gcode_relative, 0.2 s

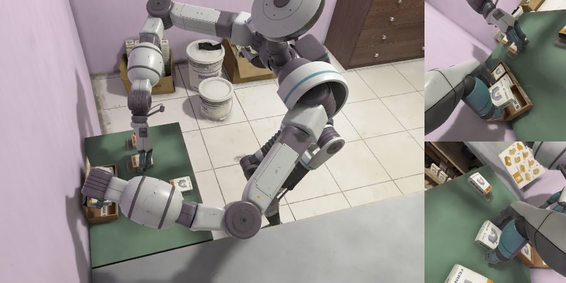R 674 -30 832, 23 -1 -97, 6 100 0, 77, tips 21 9 153, 30 107 155, 6 107 155. L 856 163 917, 28 -4 -96, 13 99 0, 62, tips 22 -15 153, 30 -97 155, 6 -98 154. Base. Camera 727 979 2036, -23 -63 -74, -95 31 3

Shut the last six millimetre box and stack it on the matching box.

T1 G91 G1 X0.3 Y0.3 Z-1.8 A0.0 B0.0 C0.0 S63.4
T1 M100 (thumb) 0.0 7.2 0.0
T1 M100 (index) 0.0 -7.2 0.0
T1 M100 (middle) 0.0 -7.3 0.0
T2 G91 G1 X4.2 Y-0.6 Z-21.4 A0.3 B1.6 C0.5 S47.4
